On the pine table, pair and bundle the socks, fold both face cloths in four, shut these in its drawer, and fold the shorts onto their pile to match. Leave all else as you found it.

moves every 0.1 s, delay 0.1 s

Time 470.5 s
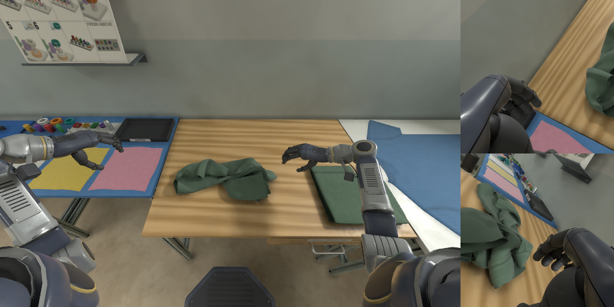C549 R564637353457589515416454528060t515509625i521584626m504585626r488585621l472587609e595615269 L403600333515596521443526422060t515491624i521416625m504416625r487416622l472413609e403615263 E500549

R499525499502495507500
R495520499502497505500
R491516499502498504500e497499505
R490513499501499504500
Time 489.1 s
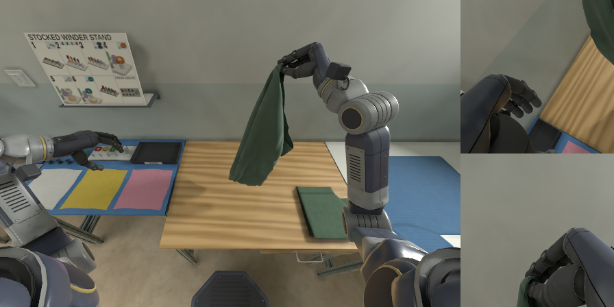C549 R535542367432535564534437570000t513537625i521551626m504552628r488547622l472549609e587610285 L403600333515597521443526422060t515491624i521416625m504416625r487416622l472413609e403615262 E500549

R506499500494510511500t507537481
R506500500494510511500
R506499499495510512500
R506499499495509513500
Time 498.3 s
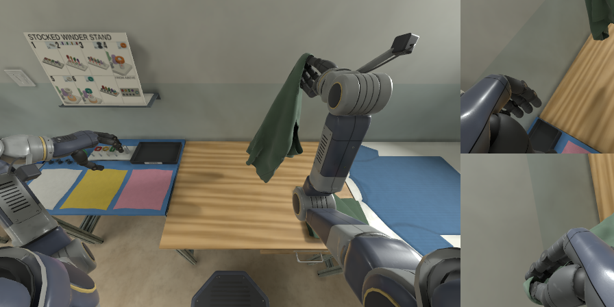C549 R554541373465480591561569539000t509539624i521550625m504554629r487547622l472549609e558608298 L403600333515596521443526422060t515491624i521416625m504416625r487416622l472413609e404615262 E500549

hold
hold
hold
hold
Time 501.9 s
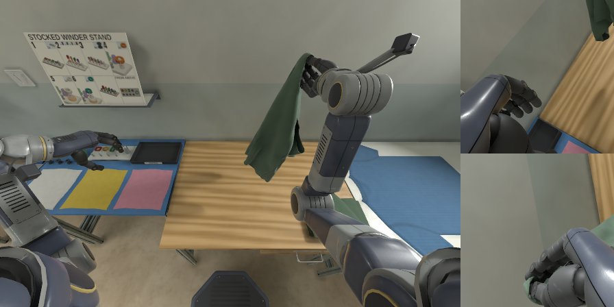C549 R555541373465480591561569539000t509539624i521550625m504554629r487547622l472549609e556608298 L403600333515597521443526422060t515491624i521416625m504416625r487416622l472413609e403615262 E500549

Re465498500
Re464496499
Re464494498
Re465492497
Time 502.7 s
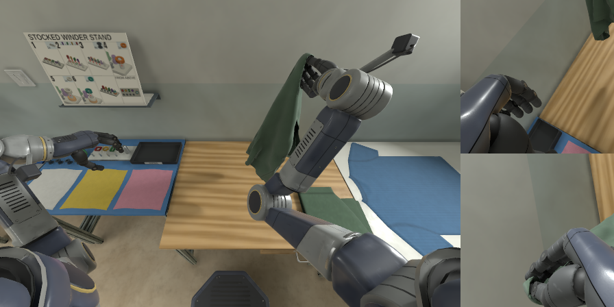C549 R555541373465480591561569539000t509539624i521550625m504554629r487547622l472549609e526602296 L403600333515597521443526422060t515491624i521416625m504416625r487416622l472413609e404615262 E500549

R501498499e466479494
Re467477493
Re467473491
Re469470490
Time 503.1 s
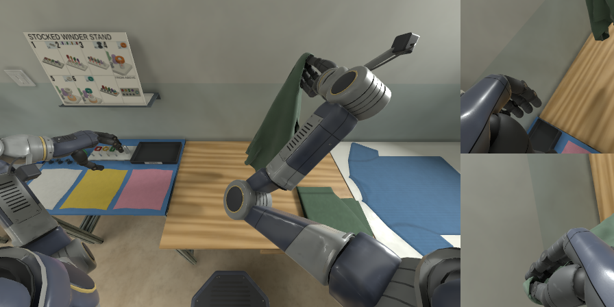C549 R555541373465480591561569539000t509539624i521550625m504554629r487547622l472549609e511593294 L403600333515596521443526422060t515491624i521416625m504416625r487416622l472413609e404615262 E500549

Re470468489
Re472465488
Re475463487
Re479461487
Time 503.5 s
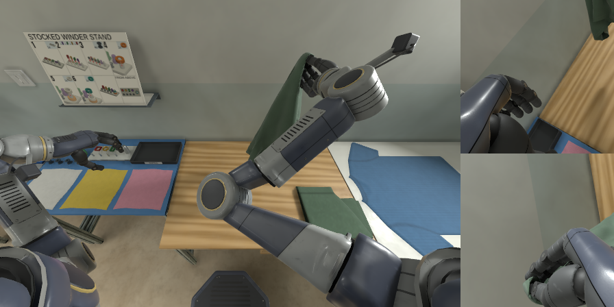C549 R555541373465480591561569539000t509539624i521550625m504554629r487547622l472549609e498579289 L403600333515596521443526422060t515491624i521416625m504416625r487416622l472413609e404615262 E500549

Re483459487
Re486456486
Re488455484
R501500500e494461487
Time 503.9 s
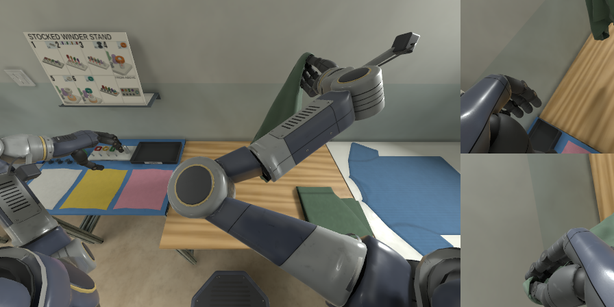C549 R555541373465480591561569539000t509539624i521550625m504554629r487547622l472549609e489555281 L403600333515596521443526422060t515491624i521416625m504416625r487416622l472413609e404615262 E500549

R501503507499500500500e499479496
R501507516497501499500
R503513526495502499500
R502519530494502498500
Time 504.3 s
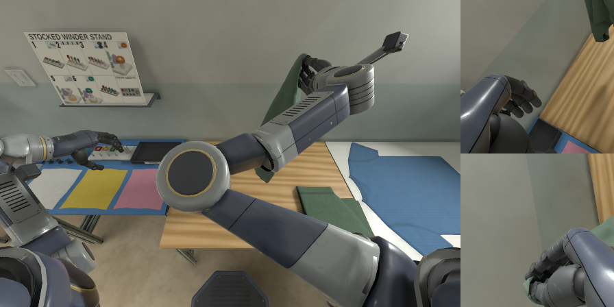C549 R555544379465483592562570536000t509539624i521550626m504554629r487547622l472549609e489550281 L403600333515596521443526422060t515491624i521416625m504416625r487416622l472413609e404615263 E500549

R502523522494502498500
R501526511494502498500
R498529502495501497500
R496532496496500496500
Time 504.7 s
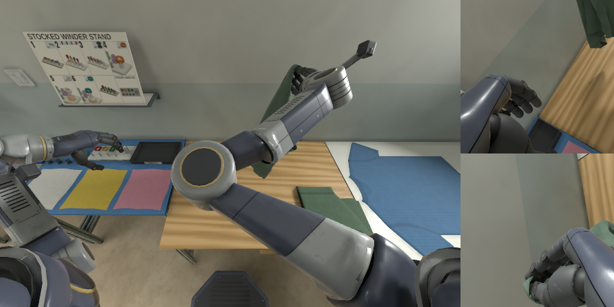C549 R554557387467494594566570527000t509539624i521550626m504554629r487547622l472549609e491556284 L403600333515597521443526422060t515491624i521416625m504416625r487416622l472413609e404615262 E500549

R494536494496500496500
R491538494496500496500e493521488
R490539493496500496500e493520486
R489540492496500496500
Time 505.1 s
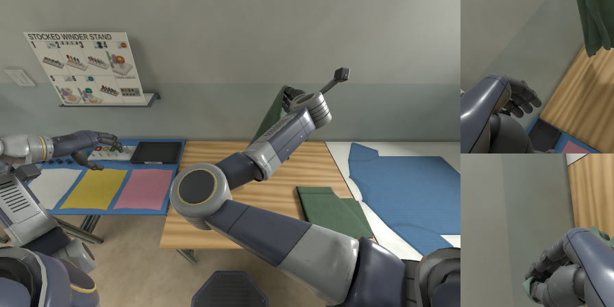C549 R550572386467501594570567524000t509539624i521550626m504554629r487547622l472549609e489564281 L403600333515596521443526422060t515491624i521416625m504416625r487416622l472413609e404615262 E500549

R487538491496500496500
R487536491496500496500
R487534491497499496500
R485532491497498496500
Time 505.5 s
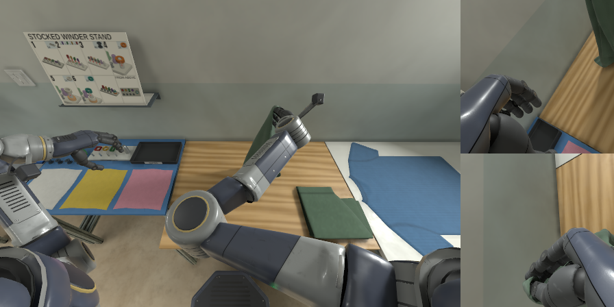C549 R544592382467510594575563520000t509539624i521550626m504554629r487547622l472549609e487577271 L403600333515596521443526422060t515491624i521416625m504416625r487416622l472413609e404615262 E500549

R483531490497497495500
R481531489497497495500
R479530487498497495500
R478529487498497495500
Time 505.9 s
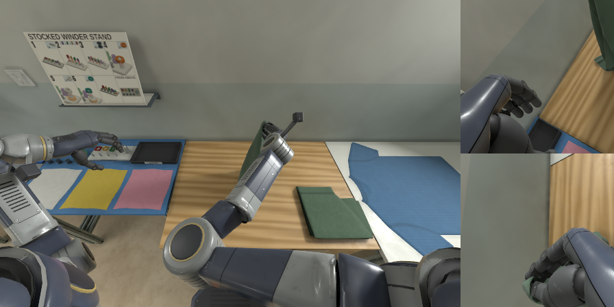C549 R536605378464516592579558521000t509539624i521550626m504554629r487547622l472549609e486583264 L403600333515597521443526422060t515491624i521416625m504416625r487416622l472413609e404615262 E500549

R477529486498497495500
R475528486498497494500
R475528486497497494500
R475528485497496495500
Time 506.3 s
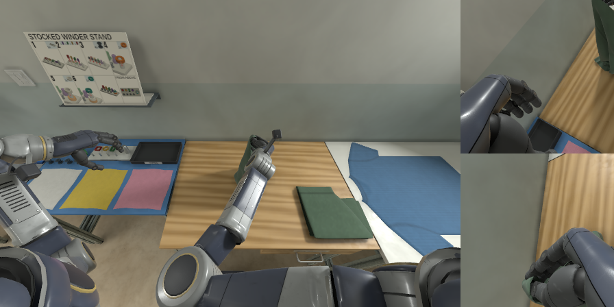C549 R525618373461522590583552523000t509539624i521550626m504554629r487547622l472549609e485588253 L403600333515596521443526422060t515491624i521416625m504416625r487416622l472413609e404615262 E500549

R474527485498496495500
R474526485498497495500
R474526485497497495500
R475526486497497495500
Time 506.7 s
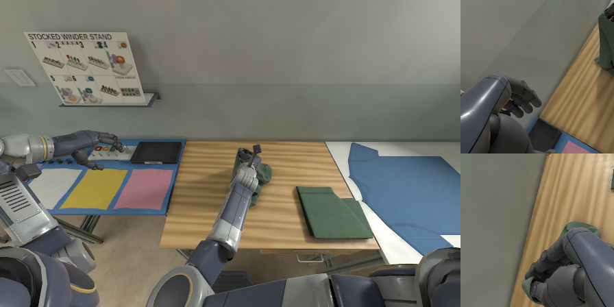C549 R512631366458528586585546526000t510539624i521550626m504554629r487547622l472549609e484586245 L403600333515596521443526422060t515491624i521416625m504416625r487416622l472413609e404615262 E500549

R476526487498497495500
R477525487498496494500
R478525486498496494500
R478525486499495494500
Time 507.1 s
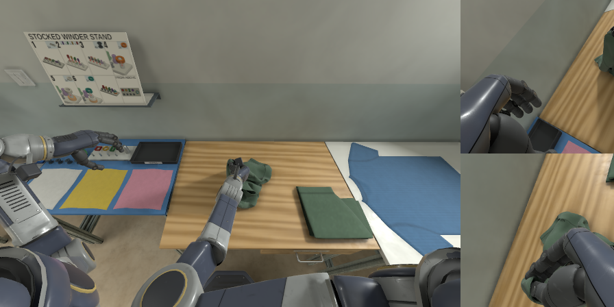C549 R501643361457535583588539529000t510539624i521550626m504554629r487547622l472549609e481579245 L404600333515596521443526422060t515491624i521416625m504416625r487416622l472413609e404615262 E500549

R478525487499494495500
R479526487499494494500
R479526486499494494500
R479525486499494494500
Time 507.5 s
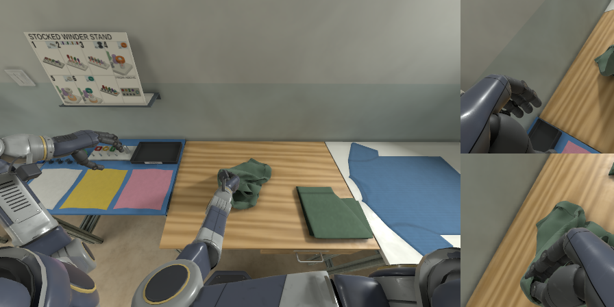C549 R491655355453540579588531536000t510539624i521550626m504554629r487547622l472549609e481578246 L404600333515596521443526422060t515491624i521416625m504416625r487416622l472413609e404615263 E500549

R479524487500495494500
R479524487500495494500e504511503
R479524487499494494500e505515499
R479524487499494494500e506517498
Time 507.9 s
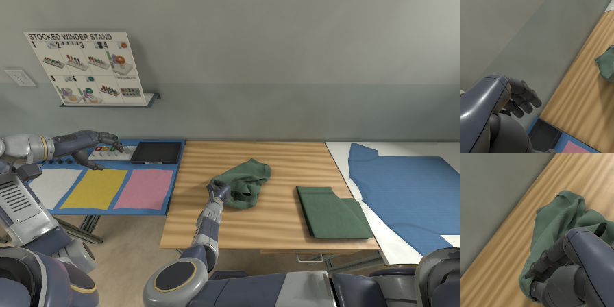C549 R481667349451546574587523543000t510539624i521550626m504554629r487547622l472549609e482582247 L404600333515596521443526422060t515491624i521416625m504416625r487416622l472413609e404615262 E500549

R480522487499494495500e507519496
R480521488499494494500e508519497
R480521489499494494500e509519500
R481520489499494494500e509518501
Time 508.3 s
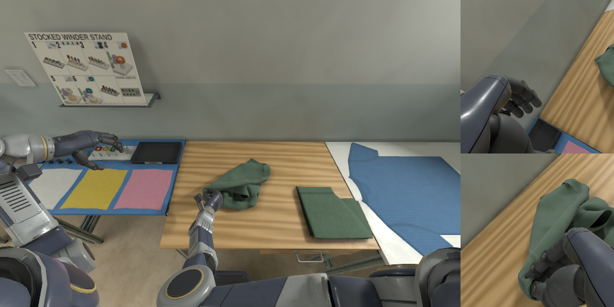C549 R471677344449551569585515551000t510539624i521550626m504554629r487547622l472549609e485590246 L404600333515596521443526422060t515491624i521416625m504416625r487416622l472413609e404615262 E500549

R483518490500494494500e509517503
R483518491500494495500e509516505
R484516492499495495500e510516506
R485515492499495495500e511516507
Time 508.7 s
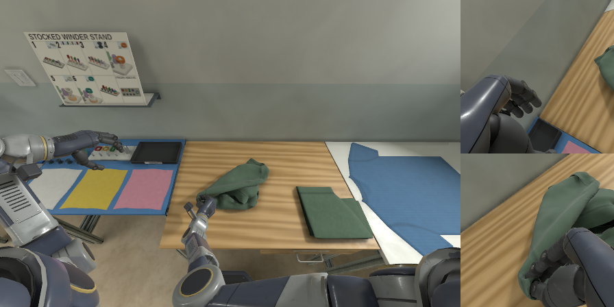C549 R463686340448556564581508558000t510539624i521550626m504554629r487547622l472549609e489597247 L404600333515596521443526422060t515491624i521416625m504416625r487416622l472413609e404615262 E500549

R486514492500495496500e512516508
R487513493500496497500e513516512
R488512494500496497500e513514515
R490510495500496497500
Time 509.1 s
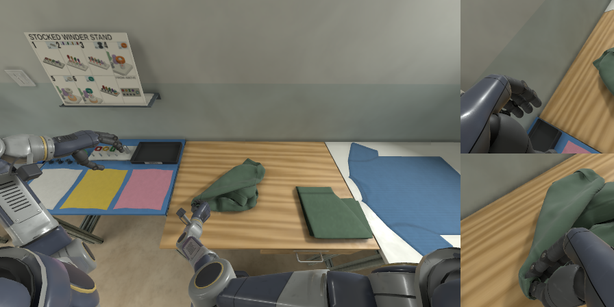C549 R456694337448560561577502564000t510539624i521550626m504554629r487547622l472549609e496606252 L404600333515596521443526422060t515491624i521416625m504416625r487416622l472413609e404615262 E500549

R493506496500497497500
R495503497
R498501498501499500500
hold
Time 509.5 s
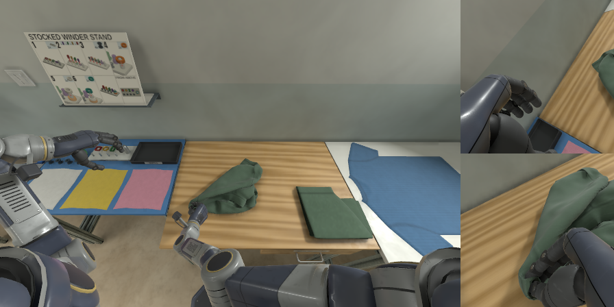C549 R453696336448562559576500566000t510539624i521550626m504554629r487547622l472549609e499608256 L404600333515596521443526422060t515491624i521416625m504416625r487416622l472413609e404615262 E500549

hold
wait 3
Rt508524489i499488495m501491494r499506501l498506501
Rt506498499i500513502m500514500r499518502l497519503
Rt505474501i500527501m500527498r498532501l499530501
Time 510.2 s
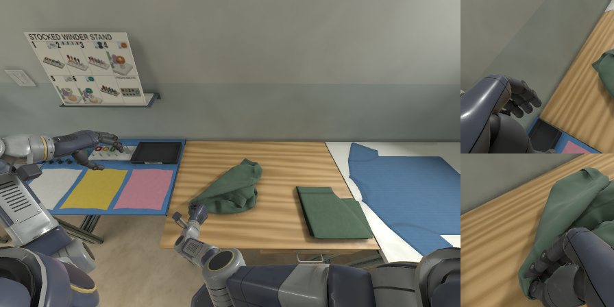C549 R453696336448561559575500566000t511540624i522551626m504554628r487550622l471553610e500609256 L404600333515596521443526422060t515491624i521416625m504416625r487416622l472413609e404615262 E500549

Rt504467502i499529500m500528498r500530499l502529499
Rt502466500i499520498r501519498
Rt501476497i499512498r502509498l502509498
Rt501485497i500505499
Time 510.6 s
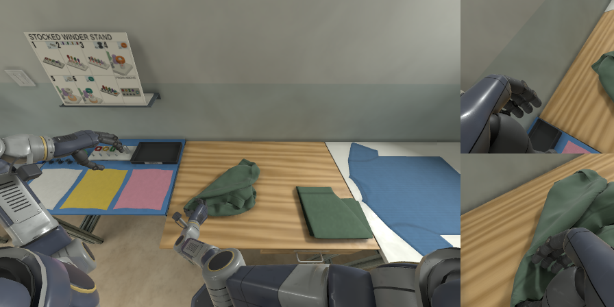C549 R453696336448561559575500566058t516509625i521580626m504583626r487583622l472585610e500609256 L404600333515596521443526422060t515491624i521416625m504416625r487416622l472413609e404615262 E500549

hold
Rt500502501i500497500m500498499r500495500l500496500
Rt500517502i500491500m500496499r500493500l500493500
Rt501529500i500486499m500493499
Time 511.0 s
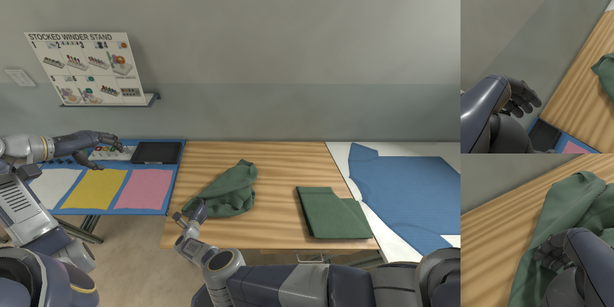C549 R453696336448561559575500566066t515502623i521582625m504583625r488582621l472584610e500609256 L404600333515596521443526422060t515491624i521416625m504416625r487416622l472413609e404615262 E500549

Rt501530497i500486498m500492499r500496500l500496500
Rt499494500i500509500m500504500r500506500l501505500
R502499499m500507501
Rl500505500
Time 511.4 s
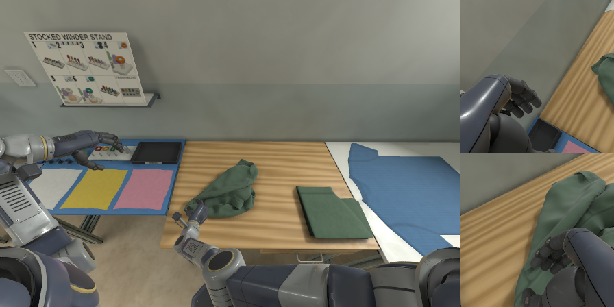C549 R453696336448561559575500566041t515521624i521576625m504580625r488581622l473583610e500609256 L404600333515596521443526422060t515491624i521416625m504416625r487416622l472413609e404615262 E500549

Rt500493500l499503500
hold
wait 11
R502498500
hold
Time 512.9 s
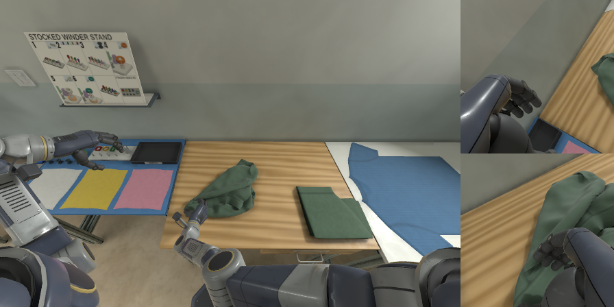C549 R453696336448561559575500566060t515509624i521584625m504584625r488585621l472587610e500609256 L404600333515596521443526422060t515491624i521416625m504416625r487416622l472413609e404615262 E500549

hold
R501495498500500499500
R502489498
R502482497
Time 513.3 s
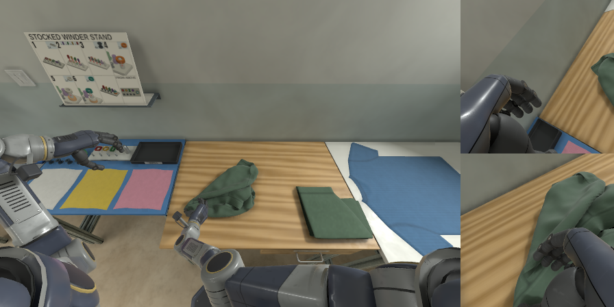C549 R453695336448562559575500566060t515509624i521584625m504584625r488585621l472587610e499608255 L404600333515596521443526422060t515491624i521416625m504416625r487416622l472413609e404615262 E500549

R504477496500500499500
R504474495500499498500
R504473496500499498500
R504474497
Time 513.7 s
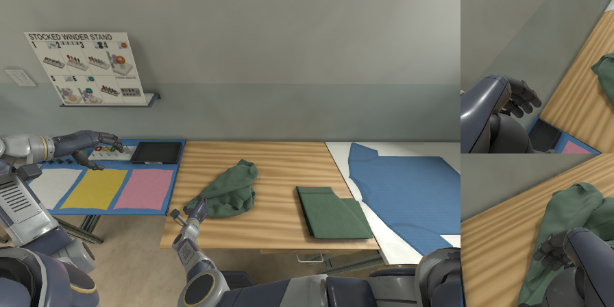C549 R454686335449563559574498567060t515509624i521584625m504584625r488585621l472587610e491600244 L404600333515596521443526422060t515491624i521416625m504416625r487416622l472413609e404615263 E500549

R504476497499500499500
R504481497
R503487497500500499500
hold
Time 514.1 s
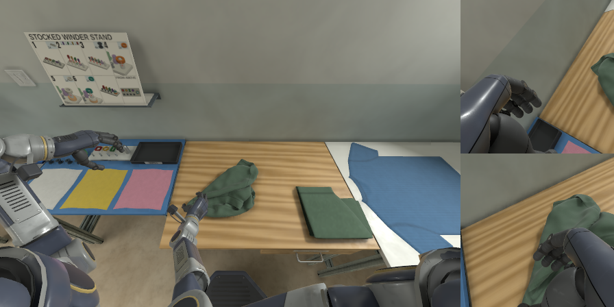C549 R456676334449564558574498567060t515509624i521584625m504584625r488585621l472587610e486591236 L404600333515596521443526422060t515491624i521416625m504416625r487416622l472413609e404615263 E500549

hold
R501499500
hold
hold
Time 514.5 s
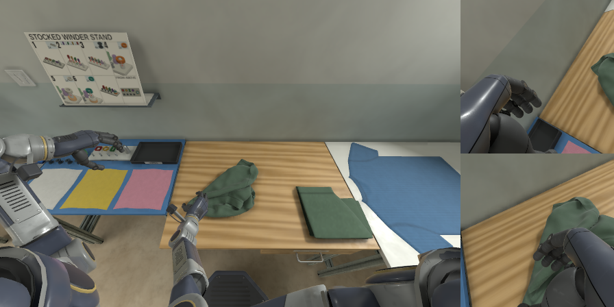C549 R456674333450564558574497567060t515509624i521584625m504584625r488585621l472587610e486590236 L404600333515596521443526422060t515491624i521416625m504416625r487416622l472413609e404615263 E500549

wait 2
R503498502501499499500
R506496508502499498500
R510494515503500498500
R514492521504500497500
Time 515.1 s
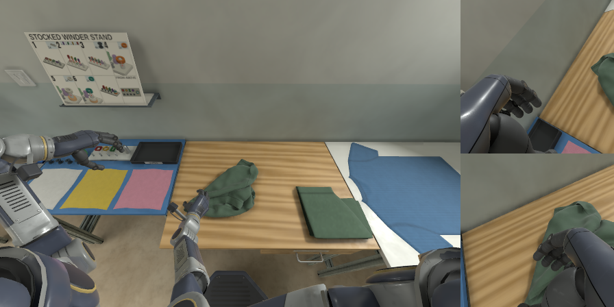C549 R457673336451564559574495568060t515509624i521584625m504584625r488585621l472587610e486591236 L404600333515596521443526422060t515491624i521416625m504416625r487416622l472413609e404615263 E500549

R517489526505499496500
R521487531506499494500
R524484535507499493500
R527481538508498492500e507513514
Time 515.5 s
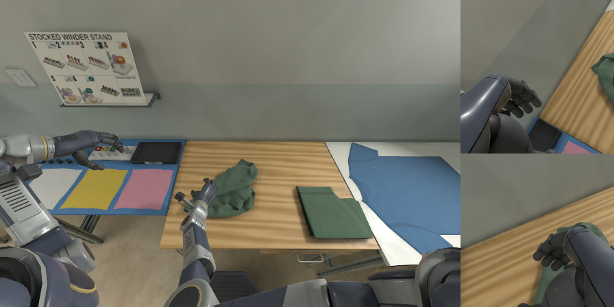C549 R465668350455563563572483567060t515509624i521584625m504584625r488585621l472587610e487593241 L404600333515596521443526422060t515491624i521416625m504416625r487416622l472413609e404615263 E500549

R531478540508498490500e510516514
R534475541509498489500e511516516
R536472541509498488500e512516518
R537470540509498486500e514517519
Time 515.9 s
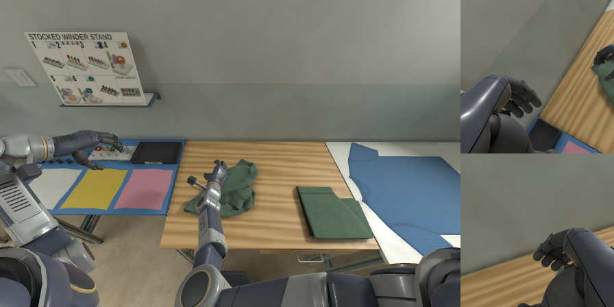C549 R479658369463561570565464566060t515509624i521584625m504584625r488585621l472587610e491599247 L404600333515596521443526422060t515491624i521416625m504416625r487416622l472413609e404615262 E500549

R538469538509498485500e517517519
R539468535509497483500e519518519
R537468531508496482500e521518518
R536468527507497481500e523519517
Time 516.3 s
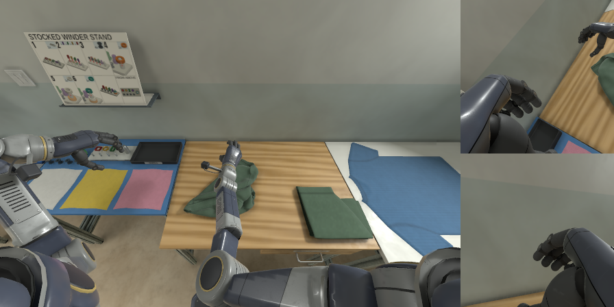C549 R496644386475560576550441563060t515509624i521584625m504584625r488585621l472587610e498607255 L404600333515596521443526422060t515491624i521416625m504416625r487416622l472413609e404615262 E500549

R533469523507497480500
R530472519506496479500
R527476514505495479500
R523481510504495479500
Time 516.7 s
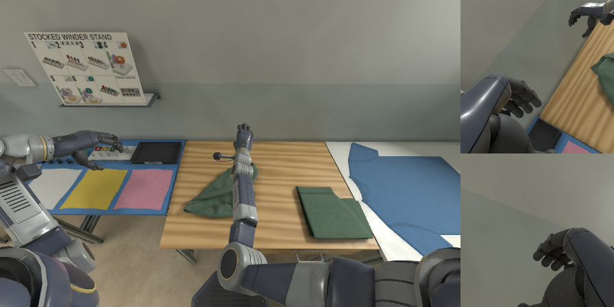C549 R510632396489558581524423559060t515509624i521584625m504584625r488585621l472587610e508615262 L403600333515596521443526422060t515491624i521416625m504416625r487416622l472413609e404615262 E500549

R518485506503495478500
R514490501501495478500
R512495498500495479500
R513498496499495481500
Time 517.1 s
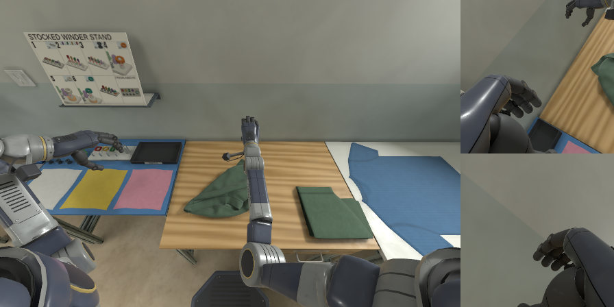C549 R518626399503558582492419558060t515509624i521584625m504584625r488585621l472587610e521622265 L403600333515596521443526422060t515491624i521416625m504416625r487416622l472413609e404615262 E500549

R519499495499496486500e533512500
R528497495499499493500e530509500
R535493494499501498500e531508500
R535493492498501502500e528507498
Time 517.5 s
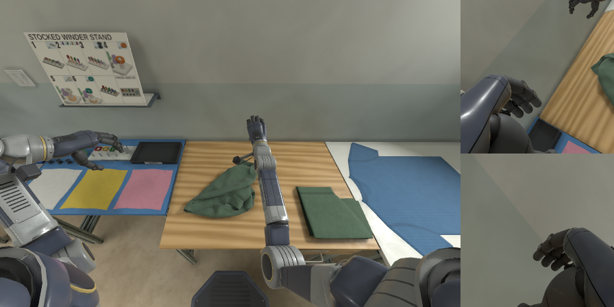C549 R528625397511558581476423559060t515509624i521584625m504584625r488585621l472587610e535628265 L403600333515596521443526422060t515491624i521416625m504416625r487416622l472413609e404615262 E500549

R530494491498501505500e524505497
R525497489497500505500e521504495
R521499488497500505500e519504494
R516500487497500505500e517504493
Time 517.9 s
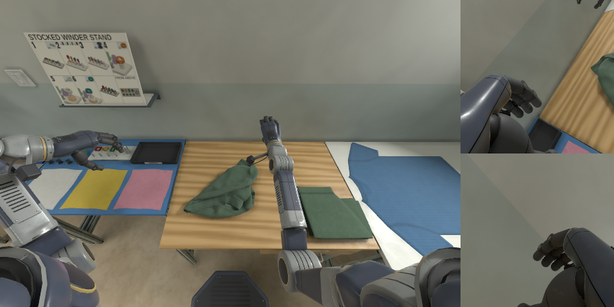C549 R540624393507562578481424562060t515509624i521584625m504584625r488585621l472587610e546630263 L403600333515596521443526422060t515491624i521416625m504416625r487416622l472413609e404615262 E500549

R513502486497499505500
R509502486497498505500
R506503487496498505500e510501492
R504503488497498505500e510501493
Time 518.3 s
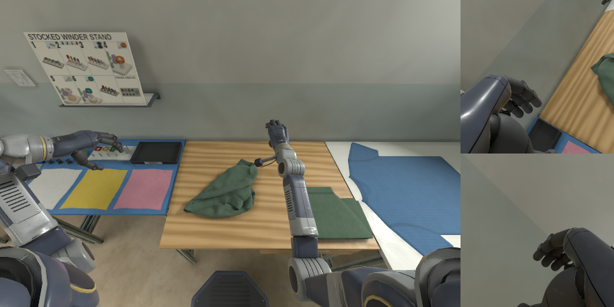C549 R544625388501566575486426566060t515509624i521584625m504584625r488585621l472587610e552632258 L403600333515596521443526422060t515491624i521416625m504416625r487416622l472413609e404615262 E500549

R503503488497499505500e507501493
R502502489497499505500e505501494
R501501491498498504500e504501495
R500501492498498503500e503501496
